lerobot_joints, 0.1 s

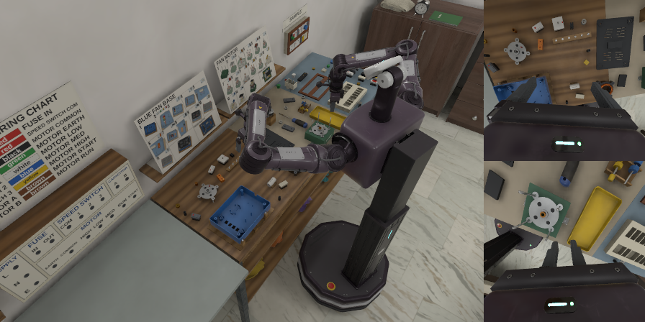R joints 112 51 -119 105 -74 10 97, 473 -258 173, 0 1 -100, 70 -71 0, 24. L joints 141 64 -130 117 -78 12 138, 462 311 283, 20 0 -98, 0 -100 0, 110. Torso joints 761. Base. Camera -448 941 1440, 55 -35 -76, -59 -80 -6
{"right_j1.pos": 111.5, "right_j2.pos": 51.1, "right_j3.pos": -119.3, "right_j4.pos": 104.7, "right_j5.pos": -74.5, "right_j6.pos": 9.9, "right_j7.pos": 97.0, "right_grip.pos": 22, "left_j1.pos": 140.5, "left_j2.pos": 64.0, "left_j3.pos": -130.5, "left_j4.pos": 116.7, "left_j5.pos": -78.4, "left_j6.pos": 12.0, "left_j7.pos": 138.1, "left_grip.pos": 100, "t1.pos": 761.2, "forward.pos": 0.0, "left.pos": 0.0, "turn_left.pos": 0.0}

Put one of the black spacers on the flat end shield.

{"right_j1.pos": 111.0, "right_j2.pos": 55.7, "right_j3.pos": -120.3, "right_j4.pos": 101.8, "right_j5.pos": -74.8, "right_j6.pos": 8.9, "right_j7.pos": 98.7, "right_grip.pos": 22, "left_j1.pos": 140.5, "left_j2.pos": 64.0, "left_j3.pos": -130.6, "left_j4.pos": 116.8, "left_j5.pos": -78.3, "left_j6.pos": 11.9, "left_j7.pos": 138.2, "left_grip.pos": 100, "t1.pos": 762.0, "forward.pos": 0.1, "left.pos": 0.0, "turn_left.pos": 0.0}
